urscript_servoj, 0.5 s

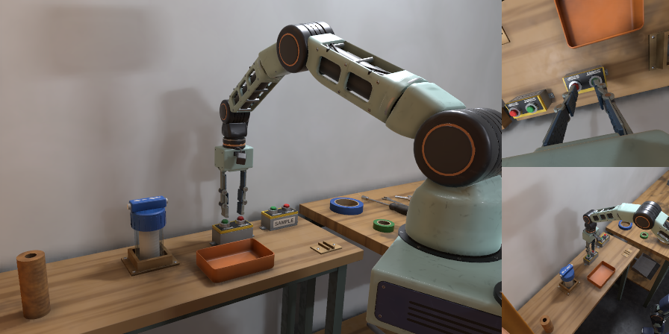R joints 18 62 -11 62 11 57 -4, 622 -253 101, 0 0 -100, 42 91 0, 39. Torso joints 445. Camera -29 647 505, 53 -81 -24, -83 -56 3
servoj([0.3099, 1.0743, -0.1867, 1.0853, 0.1969, 0.9967, -0.0696])
rq_move(184)
set_torso([0.445])

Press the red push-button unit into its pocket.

servoj([0.3122, 1.1027, -0.1844, 1.0748, 0.1999, 0.9799, -0.0666])
